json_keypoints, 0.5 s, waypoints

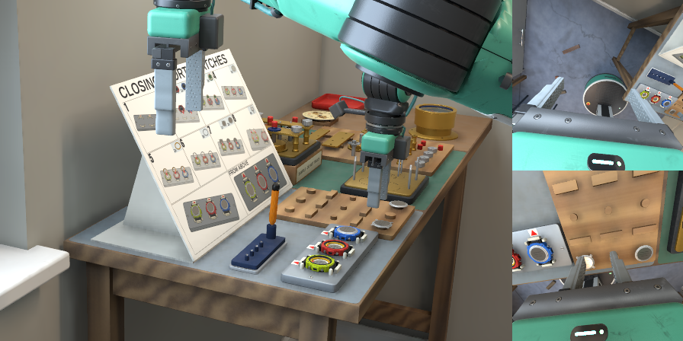R 409 -292 56, 1 1 -100, -22 -98 -1, 42. L 629 216 309, 0 0 -100, 0 -100 0, 110. Base. Camera 373 1141 545, 17 -94 -30, -98 -19 4
{"right": {"points": [408.2, -293.0, 176.3, 415.7, -261.9, 56.6, 402.4, -322.0, 56.0]}, "left": {"points": [629.3, 216.0, 428.9, 629.0, 151.1, 308.8, 629.1, 281.1, 308.9]}, "base": [0.0, 0.0, 0.000]}

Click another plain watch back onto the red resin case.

{"right": {"points": [372.9, -372.6, 162.6, 380.0, -342.2, 42.7, 366.6, -402.3, 42.5]}, "left": {"points": [629.0, 215.6, 429.1, 628.7, 150.7, 309.1, 628.6, 280.7, 309.2]}, "base": [0.1, 0.1, 0.000]}
